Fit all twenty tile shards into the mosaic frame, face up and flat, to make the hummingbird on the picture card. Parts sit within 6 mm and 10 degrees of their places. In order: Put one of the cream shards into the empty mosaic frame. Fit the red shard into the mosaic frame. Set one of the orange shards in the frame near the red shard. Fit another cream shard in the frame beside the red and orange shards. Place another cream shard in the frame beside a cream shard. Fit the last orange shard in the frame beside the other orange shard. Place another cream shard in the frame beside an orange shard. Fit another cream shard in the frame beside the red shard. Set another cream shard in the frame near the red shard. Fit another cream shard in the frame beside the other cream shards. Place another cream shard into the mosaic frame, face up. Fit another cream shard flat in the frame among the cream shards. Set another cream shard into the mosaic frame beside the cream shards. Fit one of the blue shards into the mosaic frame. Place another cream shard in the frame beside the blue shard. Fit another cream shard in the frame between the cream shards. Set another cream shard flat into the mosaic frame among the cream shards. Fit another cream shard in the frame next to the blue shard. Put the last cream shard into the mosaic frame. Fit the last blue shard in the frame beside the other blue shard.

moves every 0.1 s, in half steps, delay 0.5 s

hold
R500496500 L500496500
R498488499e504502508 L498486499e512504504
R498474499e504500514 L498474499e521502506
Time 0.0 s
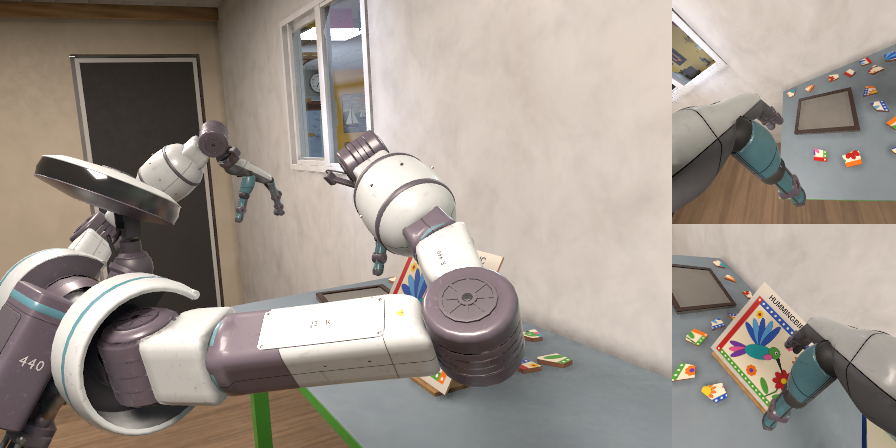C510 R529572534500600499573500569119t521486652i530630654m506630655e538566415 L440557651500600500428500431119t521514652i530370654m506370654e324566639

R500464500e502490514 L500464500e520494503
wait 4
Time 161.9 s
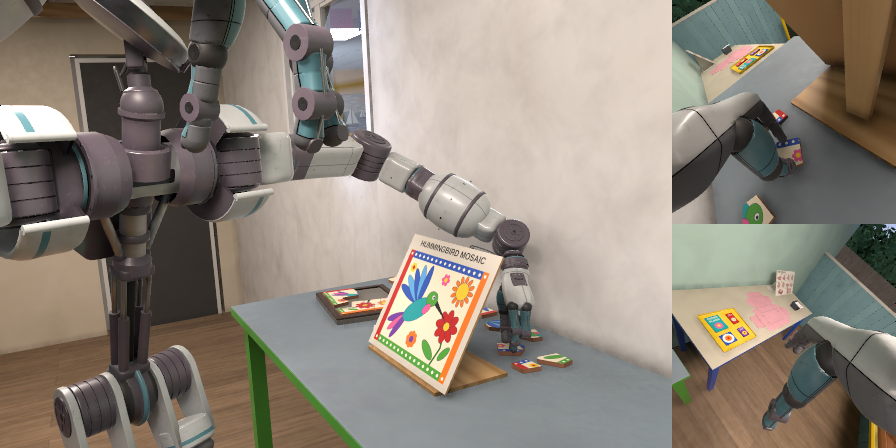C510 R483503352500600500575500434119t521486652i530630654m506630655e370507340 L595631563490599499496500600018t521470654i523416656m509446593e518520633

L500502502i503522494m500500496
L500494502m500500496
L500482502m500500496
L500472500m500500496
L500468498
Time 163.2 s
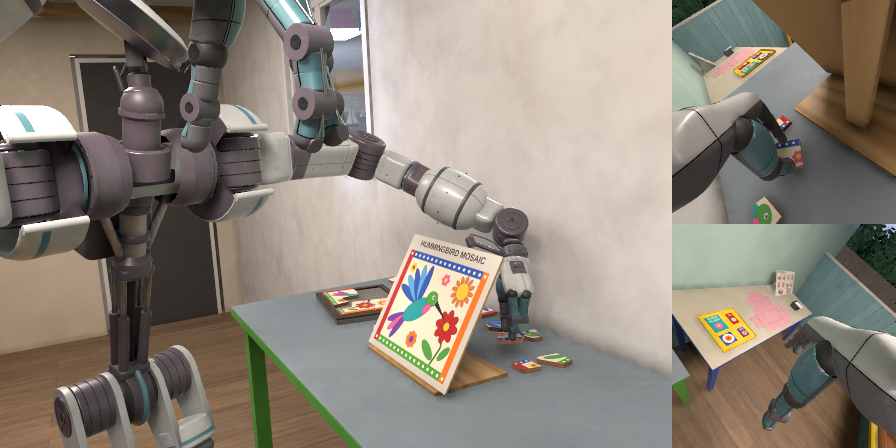C510 R484502352500600500575500434119t521486652i530630654m506630655e370507340 L595623564490599499496500600018t521470654i523417655m509446580e515519636

L487464548500478500500
L478460579500466502500e412500554
L466466603500454502500e390498561
L462478614500446502500e378492558
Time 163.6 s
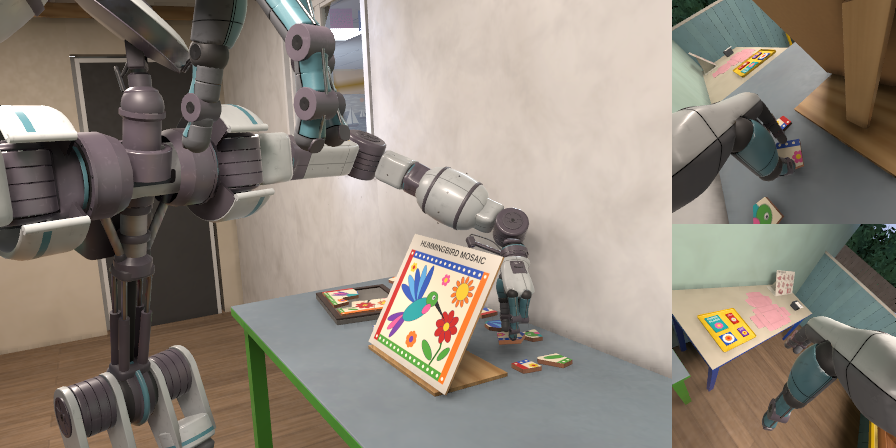C510 R484502352500600500575500434119t521486652i530630654m506630655e370507340 L595623564490599499496500600019t521470654i523417655m509445579e515519636

L458488620498444502500
L452498618497444503500
L449498616498442502500
L445500615500442502500
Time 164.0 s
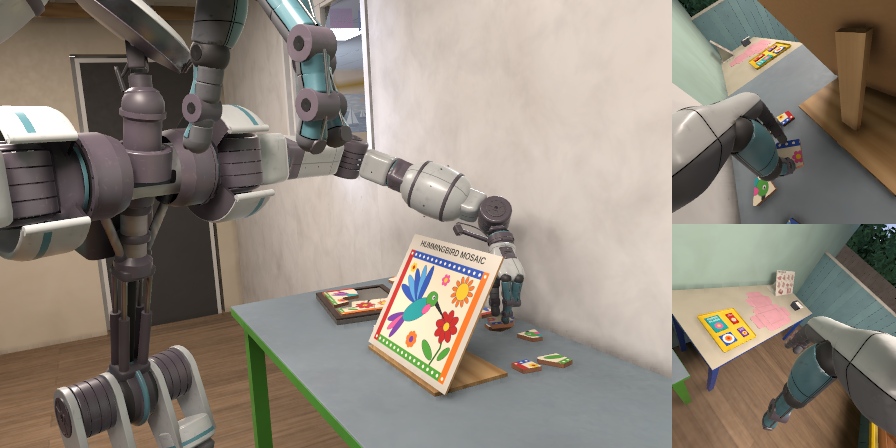C510 R484503352499600500575501434119t521486652i530630654m506630655e370507340 L592616576489599497476500597019t521470654i523417655m509445579e503519643

L441500614500442502500
L438498611498442502500
L434500608498442500500
L430500607498442500500
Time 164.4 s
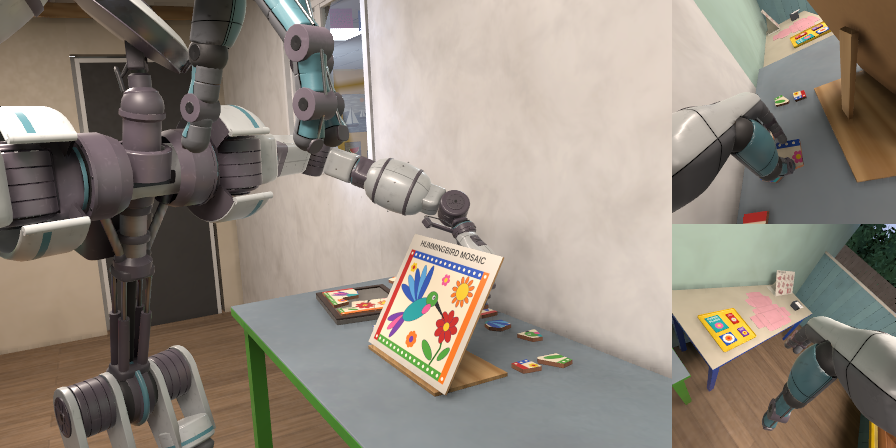C510 R484502352500600500575500434119t521486652i530630654m506630655e370507340 L581614604490599491434501575019t521470654i523417655m509445579e471515656

L427500604498442502500
L423500601498442502500
L420502599500444500500
L417502596500444500500
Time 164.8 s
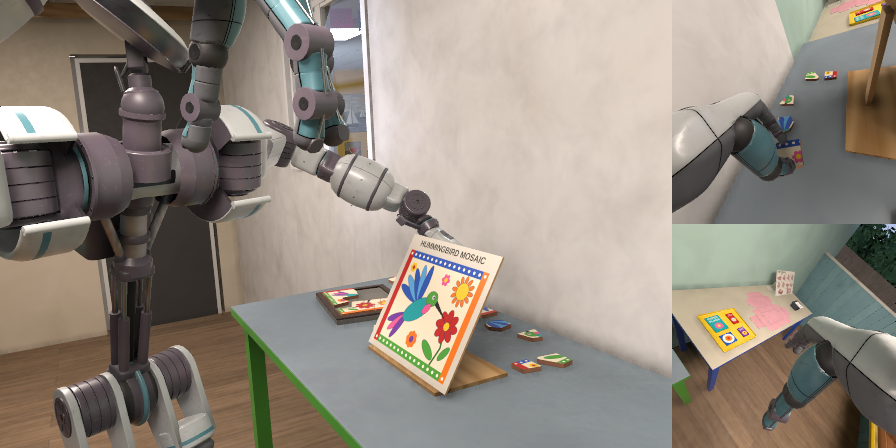C510 R484502352500600500575500434119t521486652i530630654m506630655e370507340 L567614628495599486409501541019t520470654i523417655m509445579e449505658

L415502591498444500500
L417504586498446500500
L426512573500454500500
L440520558500464500500
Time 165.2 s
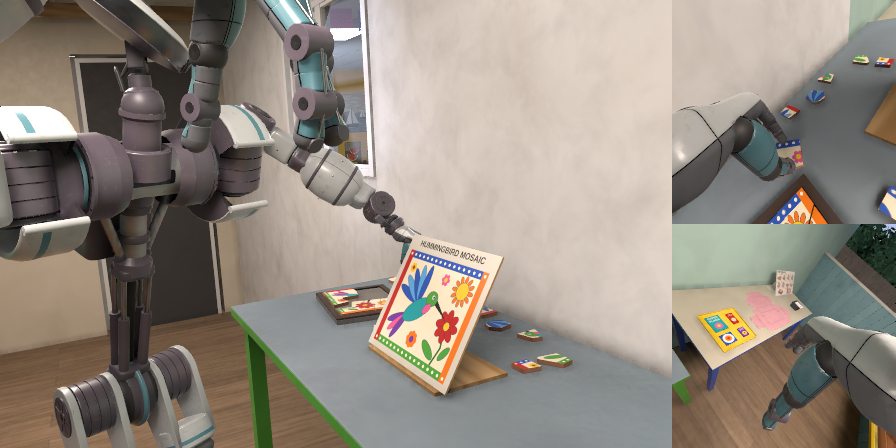C510 R484502352500600500575500434119t521486652i530630654m506630655e370507340 L551614650501599483400501499019t520470654i523417655m509445579e434492656

L461526538500476500500e517484496
L479526522502486502500e518498500
L492522508502494502500e520502503
L498516502e518502504
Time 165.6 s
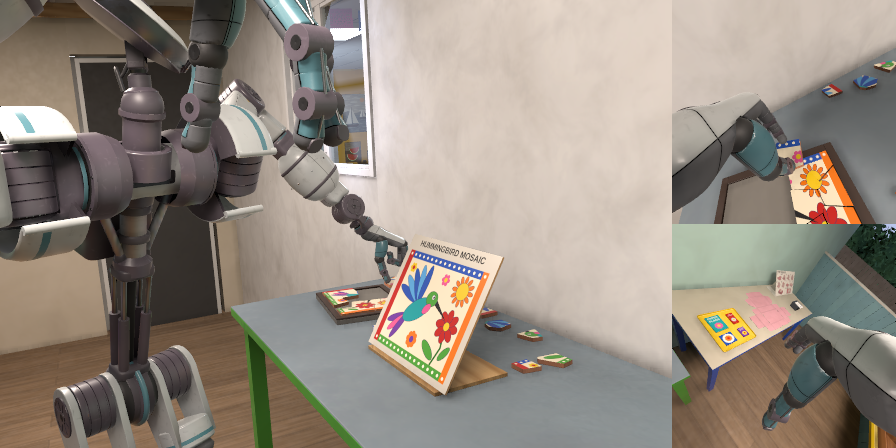C510 R484502352500600500575500434119t521486652i530630654m506630655e370507340 L536614667508598483407502464019t520470654i523417655m509445579e431480653

L498508498e512500503
Le508498500
L500500498
hold
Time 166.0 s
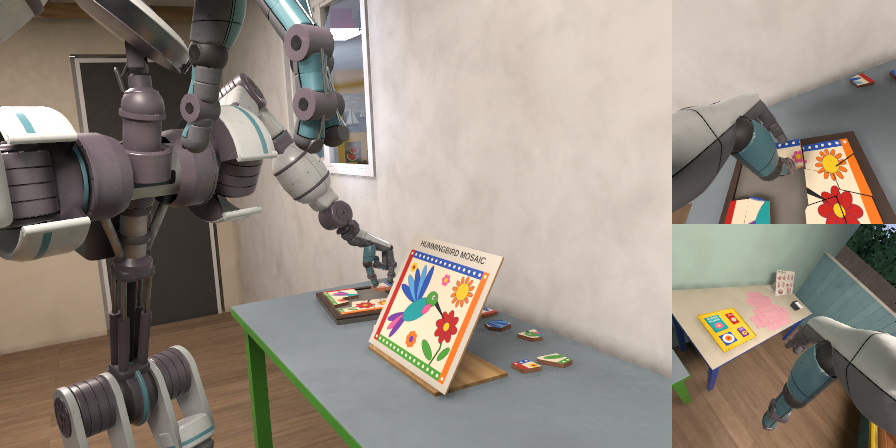C510 R484503352500600500575500434119t521486652i530630654m506630655e370507340 L528619674511598484414501449019t520470654i523417655m509445579e432476651

hold
hold
L505508505500502500500
L510516510
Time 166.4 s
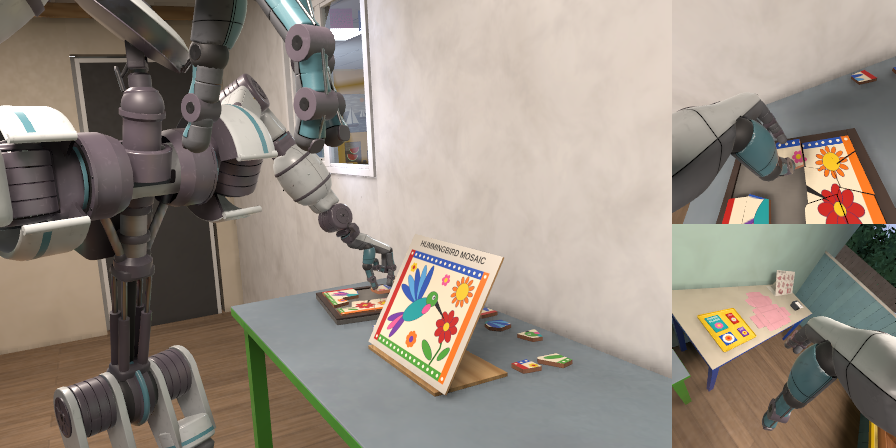C510 R484503352500600500575500434119t521486652i530630654m506630655e370507340 L528621674511598484414501449019t520470654i523417655m509445579e435476652

L508516508500502500500
L503510503
L500508500
L498508500
L496506499
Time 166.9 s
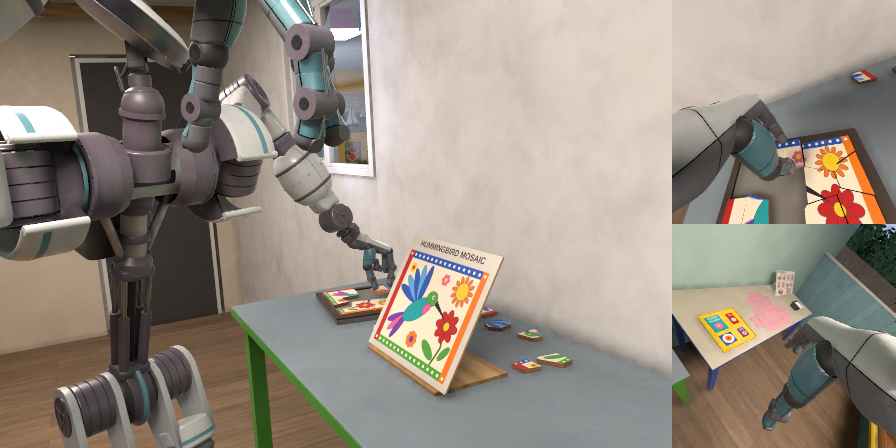C510 R484503352500600500575500434119t521486652i530630654m506630655e370507340 L529622675511598484413501450019t520470654i523417655m509445579e435479653

L497506497
L497506497
L500508498
L502506500
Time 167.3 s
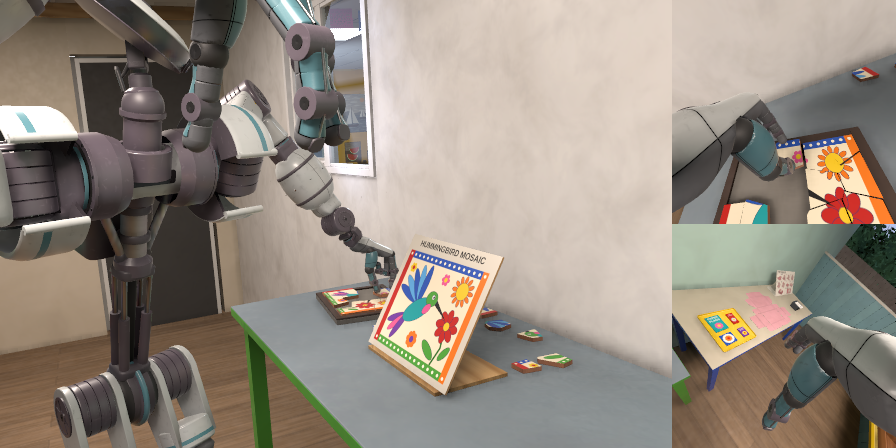C510 R484502352500600500575500434119t521486652i530630654m506630655e370507340 L529625675510598484413501451019t520470654i523417655m509445579e435481653

L502504500
L500502500
hold
hold
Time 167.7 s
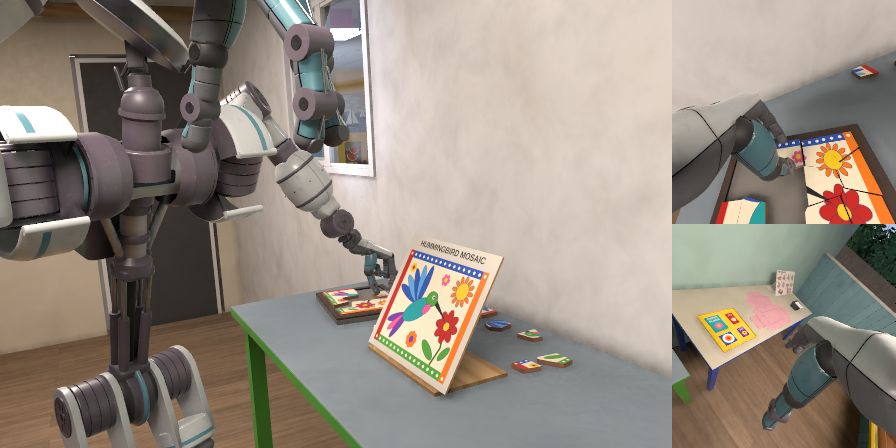C510 R484502352500600500575500434119t521486652i530630654m506630655e370507340 L529626675510598484413501451019t520470654i523417655m509445579e435481654

L500502500i503521494m500499500
Lt502485496i502514496m500500503
L500502500t501496498i500501498m500501508
Lt501504499i499493499m499500510
